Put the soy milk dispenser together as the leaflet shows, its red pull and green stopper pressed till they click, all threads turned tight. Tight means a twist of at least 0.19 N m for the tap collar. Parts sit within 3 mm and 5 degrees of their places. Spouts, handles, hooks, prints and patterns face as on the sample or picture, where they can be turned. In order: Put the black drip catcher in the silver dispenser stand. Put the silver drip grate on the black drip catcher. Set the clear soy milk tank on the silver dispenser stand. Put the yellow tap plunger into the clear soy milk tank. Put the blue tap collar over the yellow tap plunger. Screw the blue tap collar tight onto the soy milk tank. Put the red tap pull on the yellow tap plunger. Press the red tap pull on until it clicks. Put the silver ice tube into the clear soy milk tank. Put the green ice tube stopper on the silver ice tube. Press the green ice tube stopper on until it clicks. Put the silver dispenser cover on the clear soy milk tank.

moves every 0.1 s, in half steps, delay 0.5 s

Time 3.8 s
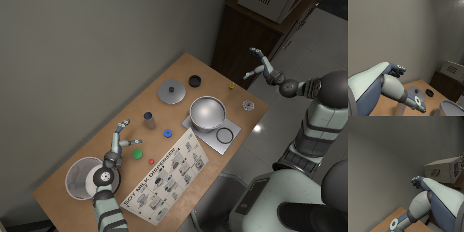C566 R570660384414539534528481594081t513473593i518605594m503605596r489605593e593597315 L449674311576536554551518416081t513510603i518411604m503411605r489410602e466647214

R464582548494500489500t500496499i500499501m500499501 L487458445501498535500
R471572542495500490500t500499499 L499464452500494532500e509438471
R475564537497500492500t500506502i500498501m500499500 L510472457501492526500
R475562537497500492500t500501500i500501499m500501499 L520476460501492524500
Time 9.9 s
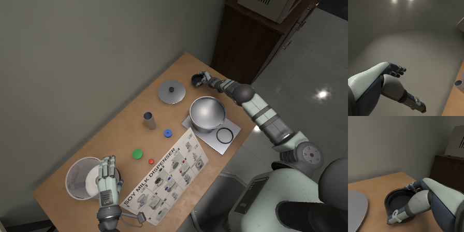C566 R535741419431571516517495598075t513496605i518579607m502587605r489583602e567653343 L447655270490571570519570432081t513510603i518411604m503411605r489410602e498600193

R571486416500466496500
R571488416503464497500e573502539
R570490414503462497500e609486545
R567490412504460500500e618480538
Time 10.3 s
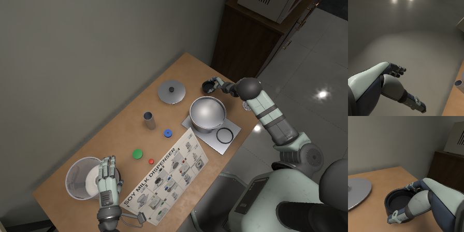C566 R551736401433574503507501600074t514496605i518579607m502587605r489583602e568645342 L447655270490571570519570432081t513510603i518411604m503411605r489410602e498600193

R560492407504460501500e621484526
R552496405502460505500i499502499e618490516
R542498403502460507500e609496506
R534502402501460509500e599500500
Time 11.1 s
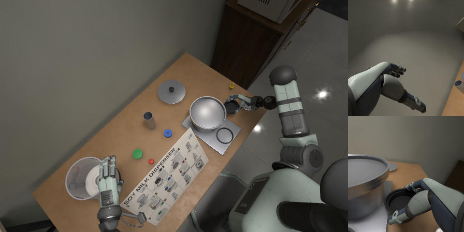C566 R579732364441576474456497590075t512495605i518579607m503586605r489583602e608642353 L447655271490571570519570432081t513510603i518411604m503411605r489410602e497600193

R449526444500464506500e502526505
R454522465501470503500e479522509
R460516480502476501500
R474510490502486501500t500517502i498503499
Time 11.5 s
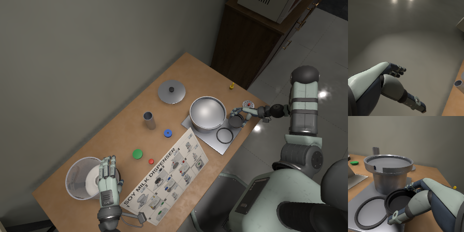C566 R580735343446572457433494574074t512495605i518578607m503586605r489583603e625644352 L447655271490571570519570432081t513510603i518411604m503411605r489410602e497600193

R487506495502494501500
hold
hold
hold
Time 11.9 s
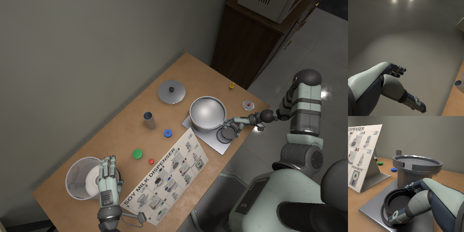C566 R570740332455570445417491555074t512495605i518578607m503586605r489582603e623649353 L447655271490571570519570432081t513510603i518411604m503411605r489410602e497600193

hold
hold
R501500498497500501500
R504504501494500504500
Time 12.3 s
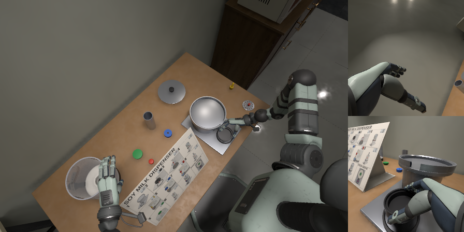C566 R567742331458571443415490551074t513496605i518579607m503586605r489582603e622650353 L447655271490571570519570432081t513510603i518411604m503411605r489410602e497600193

R506508502492500503500
R506510502492500503500
R506508502490500505500
R506508502490500505500
R506508502492500503500
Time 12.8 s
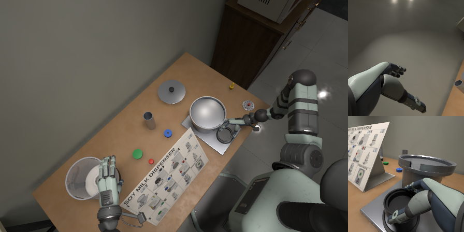C566 R567742331457569442415491552074t513496605i518579607m503586605r489582603e623651354 L447655270490571570519570432081t513510603i518411604m503411605r489410602e497600193

R504510500
R503508499
R503508499t498516502r502495501
R501508498
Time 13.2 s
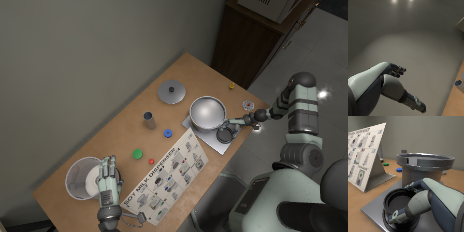C566 R568744332455563437415492552074t513496605i518579607m503586605r489582603e626656353 L447655271490571570519570432081t513510603i518411604m503411605r489410602e497600193

R501508498
R500508500
R501498498r500496501
hold
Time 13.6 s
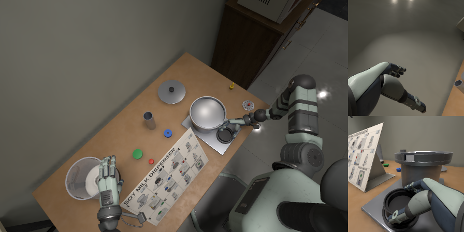C566 R569746332455561436415492552074t513496605i518579607m503586605r489582603e627658353 L447655271490571570519570432081t513510603i518411604m503411605r489410602e497600193

hold
hold
hold
hold
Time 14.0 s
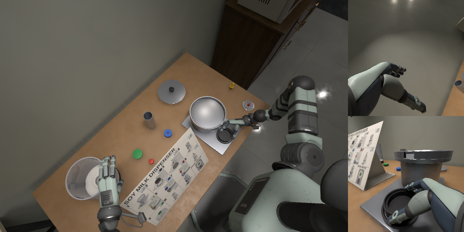C566 R569747333454561436415491552074t513496605i518579607m503586605r492582603e627660353 L447655270490571570519570432081t513510603i518411604m503411605r489410602e497600193

Rt500514502r499497500
R501500498498500499500t500506501i499501500m501494501r500498500
Rt500499500i500500501m500500501r500501500
Ri500501500m500501500
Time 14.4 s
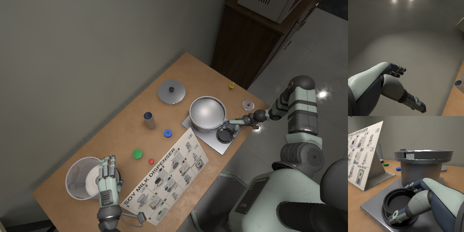C566 R569747332454562436415492552073t512496605i518579607m503586605r491582603e627659353 L447655271490571570519570432081t513510603i518411604m503411605r489410602e497600193

hold
Rt500501500i500501500m500501500r500501500
Rt500499500i500502500m500501500r500502500
Rt500494498i500507498m500505499r499507499
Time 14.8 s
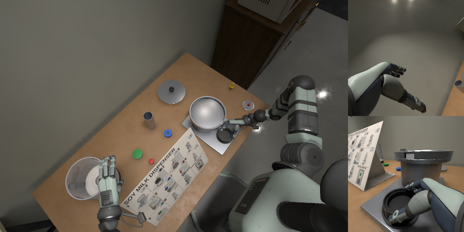C566 R569747332455561435415492552074t512496605i518579607m503586605r491582603e627659353 L447655271490571570519570432081t513510603i518411604m503411605r489410602e497600193

Rt501490496i500512495m501506497r499510497
Ri500516493
Ri500512494
Rt500498499i500506497m500501500
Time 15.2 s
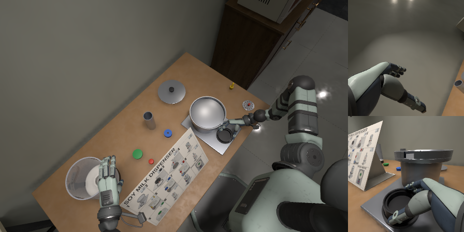C566 R569747332455561435415493552077t512495605i518580607m503588605r491584603e627659353 L447655271490571570519570432081t513510603i518411604m503411605r489410602e497600193

Ri500502499
Ri500501499
hold
hold
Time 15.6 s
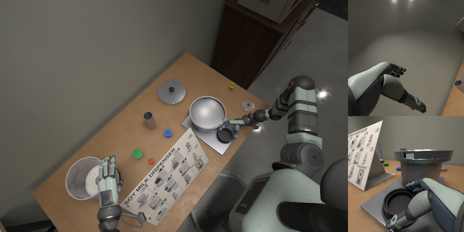C566 R569747332455561435415493552081t513486601i518591604m503594603r490593600e627659353 L447655271490571570519570432081t513510603i518411604m503411605r489410602e497600193

hold
R503486503
R510466508
R514460508499502502500
R514470503499506502500
R514484497499506502500
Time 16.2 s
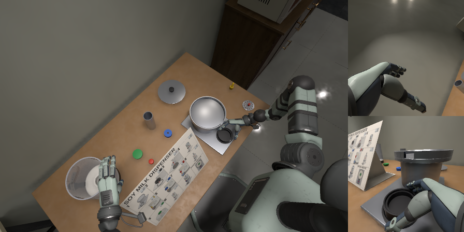C566 R569747332455561435415493552081t513485601i517590604m503594603r490594600e627659353 L447655271490571570519570432081t513510603i518411604m503411605r489410602e497600193

R513494494499506502500
R510500495500506500500
hold
hold
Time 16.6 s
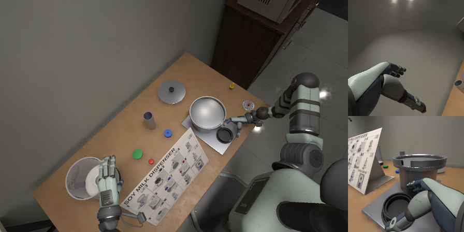C566 R571740334453561436417492555081t513485601i517590604m503594603r490594600e628653353 L447655270490571570519570432081t513510603i518411604m503411605r489410602e497600193

hold
R501500498i500503498m500498500
Rt500501501i499502499m500482500r499491502
Rt500503502i497500500m500457489r499468498
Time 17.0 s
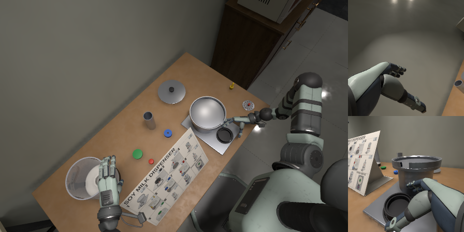C566 R573740334450561438418492557081t513485601i517590604m503594603r490594600e629653352 L447655271490571570519570432081t513510603i518411604m503411605r489410602e497600193

Rt500504502i496499500m501449469r501446478
Rm502463465r502451459
Rm501484475r503473462
Ri499500500
Rm500498494
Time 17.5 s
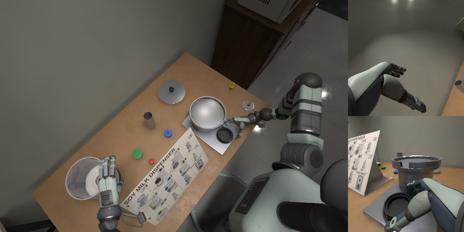C566 R573740334450561438418492557077t512486602i515590604m503563598r489572601e629653352 L447655271490571570519570432081t513510603i518411604m503411605r489410602e497600193

Rm501500495r500500495
R512498507500508500500t500508502i500492502r500501496
R533496526500522500500t500512502i500488502m500500498
R549496539501532498500t500514501
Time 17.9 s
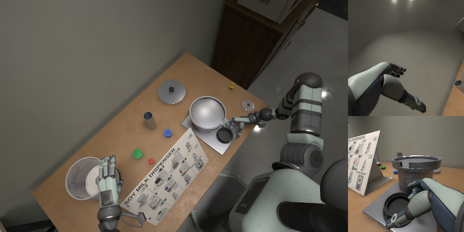C566 R573740334450561438418492557061t513489603i513589604m505537568r491533561e629653352 L447655271490571570519570432081t513510603i518411604m503411605r489410602e497600193

R553496540499536497500t500512500i500491500
R553496540499536497500t500509500i500492500
R551498539499536497500t500509500i500490500e536500484
R549498541498536499500t500505500i500490500e545498479
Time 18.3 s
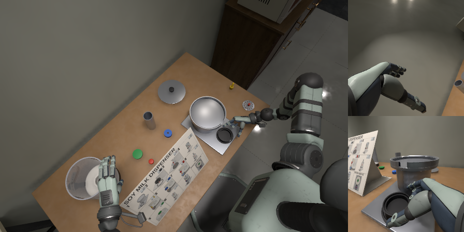C566 R577740338444561444425492566048t513498605i513580606m505537563r491534556e632653351 L447655271490571570519570432081t513510603i518411604m503411605r489410602e497600193

R549498541498536499500i500497500e540498479
R551498539499536497500t500502500i500497500e531500482
R549498539499536497500t500503500i500498500e526498484
R547496540498536499500t500503500e523496485
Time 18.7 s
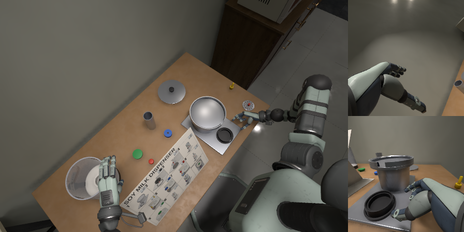C566 R587739347434562458443494582032t513509605i513571606m505536562r491534555e639653348 L447655271490571570519570432081t513510603i518411604m503411605r489410602e497600193

R549496541498536499500t500504499i500494499e517496489
R549498539499536497500t500502500i500499500
R549498539499536497500
R549498541498536499500
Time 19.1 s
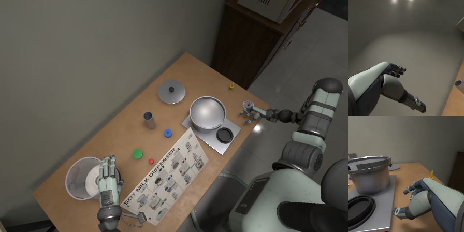C566 R598739358425562477468496594026t513512605i513565606m505536562r491534555e646652344 L447655271490571570519570432081t513510603i518411604m503411605r489410602e497600193

R546498542496536499500
R543500538496536499500
R539502537498536499500
R525512529498534499500
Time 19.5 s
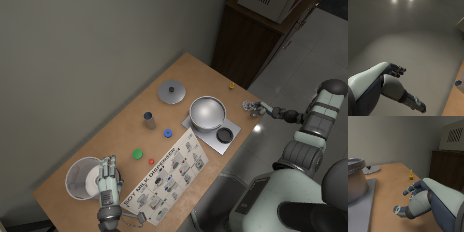C566 R609738368422563498494497600022t513515605i513563606m505536562r491534555e649652343 L447655271490571570519570432081t513510603i518411604m503411605r489410602e497600193

R505524519498528499500
R492526510499520497500
R490520503
R494512500500502500500
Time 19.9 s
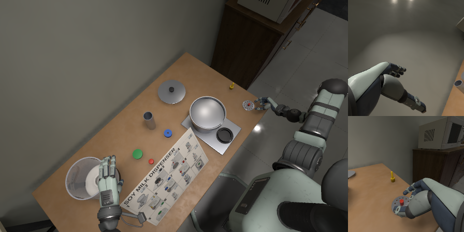C566 R618738377425563517522499598022t513515605i513563606m505536562r491534555e648651343 L447655271490571570519570432081t513510603i518411604m503411605r489410602e497600193

hold
hold
hold
hold
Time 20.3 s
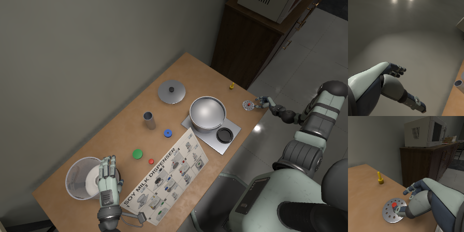C566 R618743381429564528536500593022t513515605i513563606m505536562r491534555e650654342 L447655271490571570519570432081t513510603i518411604m503411605r489410602e497600193

hold
R485514505
R471528512
R474536511
R485536505
R494522500
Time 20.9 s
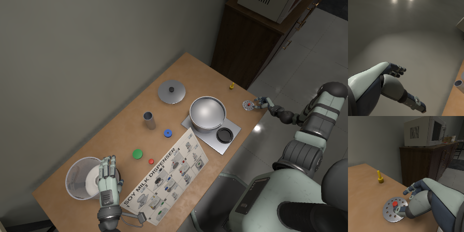C566 R618744381428564528536500593022t513515605i513563606m505536562r491534555e651655342 L447655271490571570519570432081t513510603i518411604m503411605r489410602e497600193

hold
hold
hold
hold
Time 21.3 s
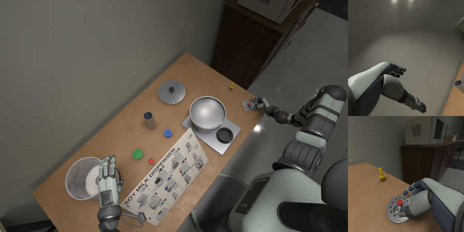C566 R614751383428564528536500593022t513515605i513563606m505536562r491534555e654662340 L447655271490571570519570432081t513510603i518411604m503411605r489410602e497600193

Rt500502500i500497500
Rt500505500i500494500
Rt500505500i500493500
Rt500505500i500493500
Rt500505500i500493500
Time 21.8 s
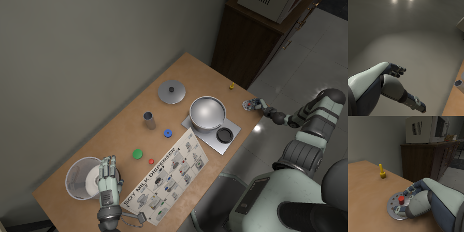C566 R613752383428564528536500593022t513515605i513563606m505536562r491534555e654663340 L447655271490571570519570432081t513510603i518411604m503411605r489410602e497600193

Rt500505500i500493500
Rt499505500i500493500
Rt500506500i501493500
Rt500506499i501492499
Rt500507498i501492497
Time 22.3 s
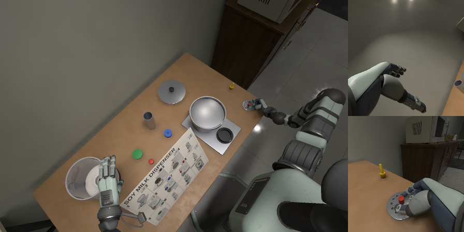C566 R613752383428564528536500593013t513521605i513556606m505536562r491534555e654663340 L447655271490571570519570432081t513510603i518411604m503411605r489410602e497600193

Rt501513495i502486494m500500498r500500497
Rt502519493i503482491m500500497
R499494497i503483492
R498470495500498500500i502482493m500500497r500500498
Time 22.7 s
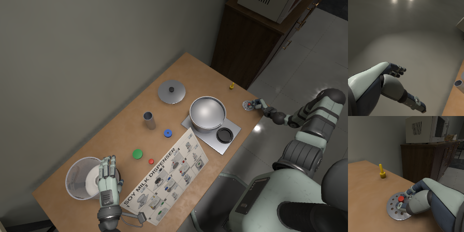C566 R613752383428564528536500593005t513525605i513549607m505536562r491534555e654663340 L447655271490571570519570432081t513510603i518411604m503411605r489410602e497600193

R495448491500494500500i496482492r500500498
R481450477502480501500t505517494i496482492m500500497r500500498
R469462464502468501500
R464472456500464500500t508517494m500500497r500500498
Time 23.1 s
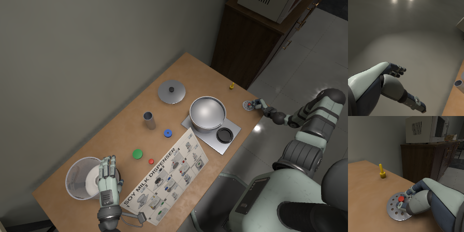C566 R613752383428564528536500593003t513527604i518547606m505536560r491534553e654663340 L447655271490571570519570432081t513510603i518411604m503411605r489410602e497600193

R458476453500464500500
R457480451502462501500
R457480451502462501500i500482492m500501498r500501498
R455482450500462500500
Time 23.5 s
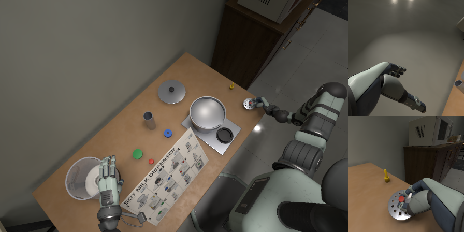C566 R610744380426564520526500596002t510527604i517547606m505536557r491534551e649654343 L447655271490571570519570432081t513510603i518411604m503411605r489410602e497600193

R455484450499462502500
R455486450499464502500
R455484450500464500500i503483493r500501499
R453484449500462500500
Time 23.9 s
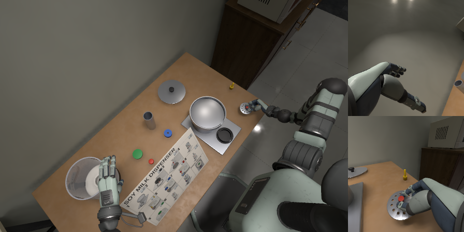C566 R600739369423564499499499600003t513527604i517547606m505536554r491534549e646650344 L447655271490571570519570432081t513510603i518411604m503411605r489410602e497600193

R455486450500462500500
R453488449502464501500e486486503
R453488449502464501500t500518494
R453488449500462500500
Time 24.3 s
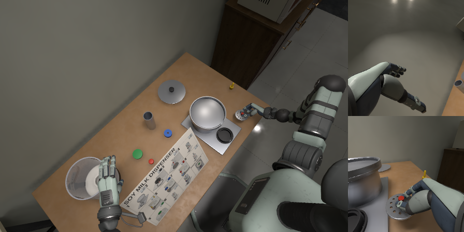C566 R590736358427564478471500596003t516526605i513547606m505537553r491535547e642646346 L447655271490571570519570432081t513510603i518411604m503411605r489410602e497600193

R455490450500462500500
R454490452500464500500
R457496455500464500500
R469508469500468500500
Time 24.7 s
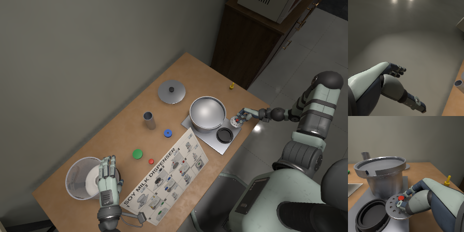C566 R579734345437565457443499582003t516527605i514547606m505537553r491536547e638643347 L447655271490571570519570432081t513510603i518411604m503411605r489410602e497600193

R483520483500474500500
R492522493500486500500
R499518497
hold
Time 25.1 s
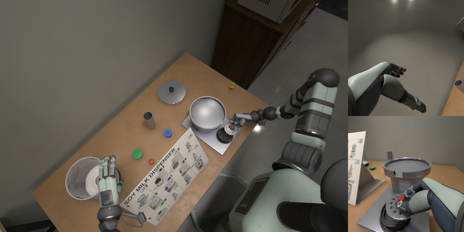C566 R570732335450565442424500565003t515526605i514547606m505537553r491536547e632641349 L447655271490571570519570432081t513510603i518411604m503411605r489410602e497600193

R503502499502500501500
hold
Rt500518494i503482492
hold
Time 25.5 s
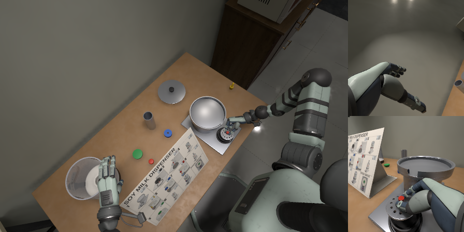C566 R567737331460564435415500552003t515526605i514547606m505537553r491536547e631646350 L447655271490571570519570432081t513510603i518411604m503411605r489410602e497600193

hold
R501500498
R500504500503500503500
R501508503504500506500
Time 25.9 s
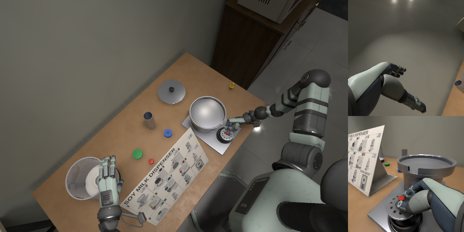C566 R567738331460565435415500552003t515526605i514547606m505537553r491536547e631646350 L447655271490571570519570432081t513510603i518411604m503411605r489410602e497600193

R504508501504500506500
R504508501504500506500
R502510501504500506500
R502510501505500504500
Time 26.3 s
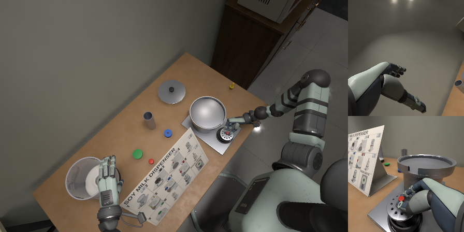C566 R567738331460565435415499552004t513526605i515547606m505537553r491536547e632647350 L447655271490571570519570432081t513510603i518411604m503411605r489410602e497600193

R502508501505500504500
R501508503505500504500
R502508501503500503500
R502508501501500503500
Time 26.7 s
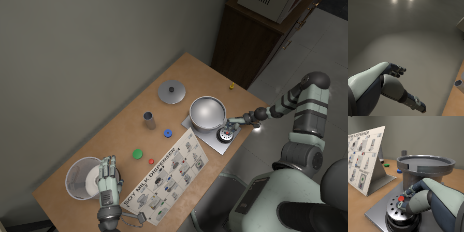C566 R567740332457565437415494552004t513526605i515547606m505537553r491536547e634651350 L447655271490571570519570432081t513510603i518411604m503411605r489410602e497600193

R500510500
R501510498
R501510498
R503508499
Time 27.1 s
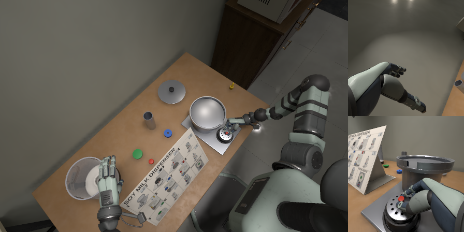C566 R567742333455565439415489552004t513526605i515547606m505537553r491536547e636655350 L447655271490571570519570432081t513510603i518411604m503411605r489410602e497600193

R501498498
hold
R501498498
hold
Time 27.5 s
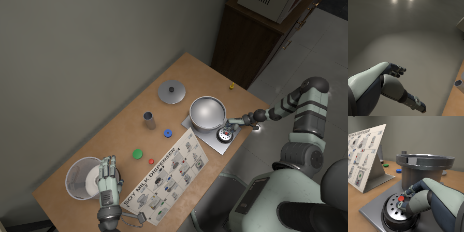C566 R567745333454565439415488552004t513526605i515547606m505537553r491536547e638658349 L447655271490571570519570432081t513510603i518411604m503411605r489410602e497600193

hold
hold
hold
R501498496
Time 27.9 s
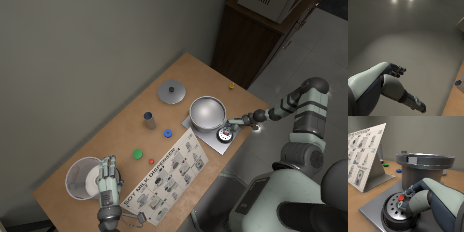C566 R567745333454565439415489552003t514527605i515547606m505537553r491536547e638657350 L447655271490571570519570432081t513510603i518411604m503411605r489410602e497600193

R502498494
R502502494t503518493
R503506497
R501498498
hold
R501498498
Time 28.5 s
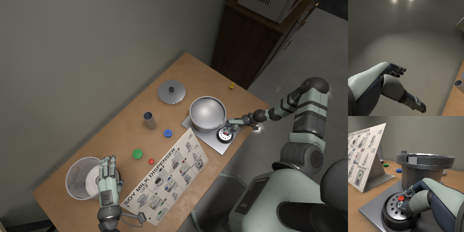C566 R567745332454565439415489552003t513527605i515547606m505537553r491536547e638657349 L447655271490571570519570432081t513510603i518411604m503411605r489410602e497600193

hold
hold
hold
R501488498
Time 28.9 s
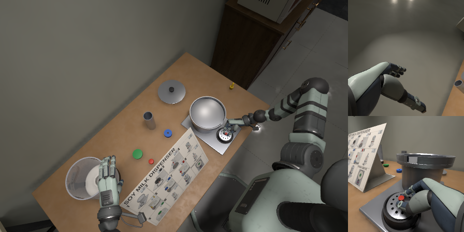C566 R567745332454565439415489552003t514527604i515548606m505537553r491536547e638657349 L447655270490571570519570432081t513510603i518411604m503411605r489410602e497600193

R499480497
R499486497
hold
hold
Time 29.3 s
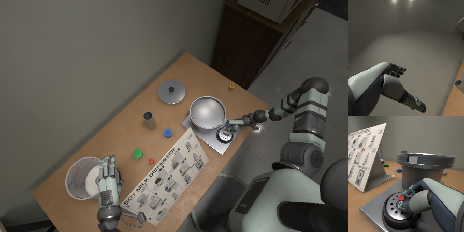C566 R567745332454565439415489552003t514527604i515548606m505537553r491536547e638658349 L447655271490571570519570432081t513510603i518411604m503411605r489410602e497600193

hold
hold
R503500499498500499500
R503504497495500496500
